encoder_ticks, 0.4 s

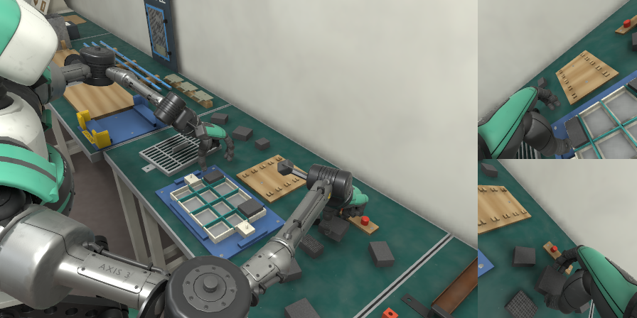R joints 86 46 -83 81 76 -48 8, 647 -184 62, 2 1 -100, 88 48 2, 45, tips 15 14 124, 24 74 125, 6 74 126, -9 40 60, -21 40 55. L joints 84 52 -87 125 39 -86 90, 485 139 67, 2 -1 -100, -97 -25 -2, 63, tips 15 -7 124, 24 -86 125, 6 -86 126, -10 -40 66, -21 -40 59. Torso joints 214. Base. Camera 215 -658 670, 32 75 -58, 92 -40 -2
3024,2573,1107,2974,2913,1498,2143,45,15,14,124,24,74,125,6,74,126,-9,40,60,-21,40,55,3002,2642,1060,3472,2491,1067,3066,63,15,-7,124,24,-86,125,6,-86,126,-10,-40,66,-21,-40,59,214,0,0,2048

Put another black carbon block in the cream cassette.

3051,2561,1068,3190,2713,1405,2502,30,15,27,123,23,69,125,6,68,124,-9,40,57,-21,40,53,3012,2675,1098,3311,2532,1115,2998,64,15,-8,124,24,-86,125,6,-86,126,-10,-41,65,-22,-39,59,213,0,0,2048
